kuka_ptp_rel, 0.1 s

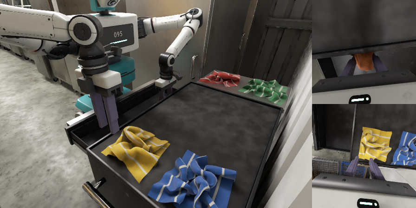R joints -40 122 46 111 -70 80 -48, 428 -312 1063, 8 -1 -100, 100 1 8, 42. L joints 105 33 -128 128 -99 59 93, 322 138 868, 1 0 -100, -1 -100 0, 55. Torso joints 402. Base. Camera 780 -538 1382, -52 67 -53, 79 61 0

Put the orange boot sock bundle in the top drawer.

L: PTP_REL {A1 -0.09, A2 -0.09, A3 0.05, A4 -0.08, A5 0.23, A6 0.02, A7 -0.15}
L: GRIP(72.3)
